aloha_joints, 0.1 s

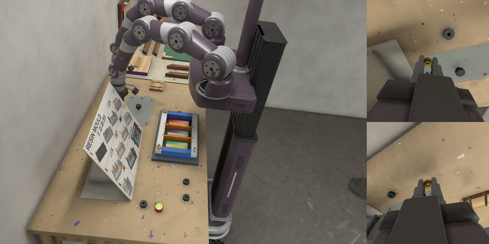R joints 8 72 9 71 1 26 8, 529 -257 68, 1 0 -100, -29 -96 -1, 19. L joints -28 71 12 70 1 26 4, 477 -31 66, 1 -1 -100, -40 -92 1, 20. Torso joints 878. Base. Camera 198 1096 922, -3 -78 -62, -99 -4 11
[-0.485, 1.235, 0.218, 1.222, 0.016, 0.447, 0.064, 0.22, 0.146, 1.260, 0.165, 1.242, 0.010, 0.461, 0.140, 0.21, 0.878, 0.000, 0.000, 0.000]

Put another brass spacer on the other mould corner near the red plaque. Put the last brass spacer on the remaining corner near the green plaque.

[-0.552, 1.061, 0.285, 1.409, 0.019, 0.380, 0.067, 0.00, 0.216, 1.091, 0.226, 1.425, 0.004, 0.397, 0.058, 0.00, 0.877, 0.000, 0.000, 0.000]
